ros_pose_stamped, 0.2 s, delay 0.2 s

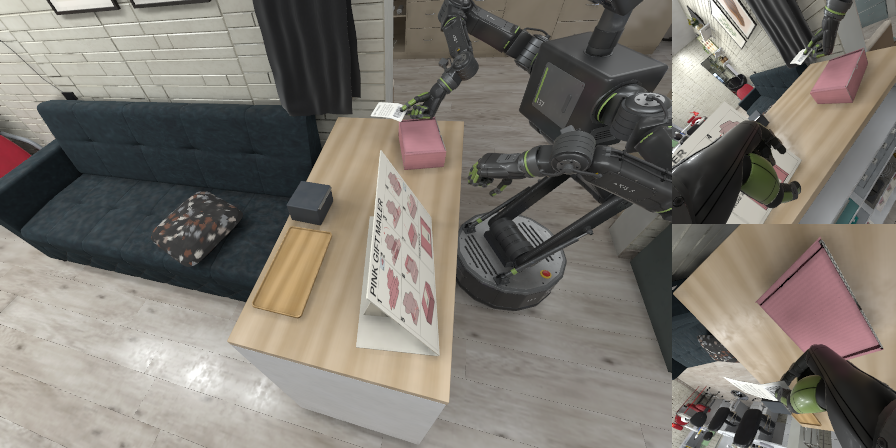R 532 -151 182, 100 -2 -4, -4 4 -100, 0, tips 14 43 124, 17 52 125, 6 45 63, -10 43 56, -22 42 51. L 459 257 167, 12 -16 -98, -62 75 -20, 28, tips 15 -17 125, 15 -77 125, 6 -43 74, -10 -41 66, -21 -39 60. Base. Camera 873 784 761, -2 -66 -75, -97 19 -13
right_pose: {position: {x: 0.5321, y: -0.1514, z: 0.1817}, orientation: {x: -0.496, y: 0.525, z: -0.486, w: 0.492}}
right_gripper: {position: 0.0000}
right_thumb: {thumb_x: 0.0142, thumb_y: 0.0430, thumb_z: 0.1241}
right_index: {index_x: 0.0168, index_y: 0.0523, index_z: 0.1254}
right_middle: {middle_x: 0.0064, middle_y: 0.0446, middle_z: 0.0627}
right_ring: {ring_x: -0.0100, ring_y: 0.0430, ring_z: 0.0559}
right_little: {little_x: -0.0220, little_y: 0.0419, little_z: 0.0506}
left_pose: {position: {x: 0.4593, y: 0.2569, z: 0.1675}, orientation: {x: -0.336, y: 0.936, z: -0.098, w: 0.030}}
left_gripper: {position: 0.0281}
left_thumb: {thumb_x: 0.0151, thumb_y: -0.0171, thumb_z: 0.1248}
left_index: {index_x: 0.0146, index_y: -0.0772, index_z: 0.1254}
left_middle: {middle_x: 0.0061, middle_y: -0.0431, middle_z: 0.0744}
left_ring: {ring_x: -0.0097, ring_y: -0.0407, ring_z: 0.0660}
left_little: {little_x: -0.0215, little_y: -0.0394, little_z: 0.0596}
base: {forward: 0.0000, left: 0.0000, turn_left: 0.000}

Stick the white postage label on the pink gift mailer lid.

right_pose: {position: {x: 0.5311, y: -0.1524, z: 0.1819}, orientation: {x: -0.496, y: 0.525, z: -0.487, w: 0.492}}
right_thumb: {thumb_x: 0.0206, thumb_y: 0.0591, thumb_z: 0.1180}
right_index: {index_x: 0.0194, index_y: 0.0364, index_z: 0.1177}
right_middle: {middle_x: 0.0064, middle_y: 0.0446, middle_z: 0.0626}
right_ring: {ring_x: -0.0102, ring_y: 0.0432, ring_z: 0.0558}
right_little: {little_x: -0.0216, little_y: 0.0419, little_z: 0.0505}
left_pose: {position: {x: 0.4584, y: 0.2559, z: 0.1681}, orientation: {x: -0.337, y: 0.936, z: -0.098, w: 0.030}}
left_gripper: {position: 0.0280}
left_thumb: {thumb_x: 0.0152, thumb_y: -0.0172, thumb_z: 0.1248}
left_index: {index_x: 0.0146, index_y: -0.0770, index_z: 0.1254}
left_middle: {middle_x: 0.0061, middle_y: -0.0431, middle_z: 0.0745}
left_ring: {ring_x: -0.0097, ring_y: -0.0407, ring_z: 0.0661}
left_little: {little_x: -0.0212, little_y: -0.0395, little_z: 0.0600}
base: {forward: -0.0471, left: -0.0270, turn_left: -0.225}
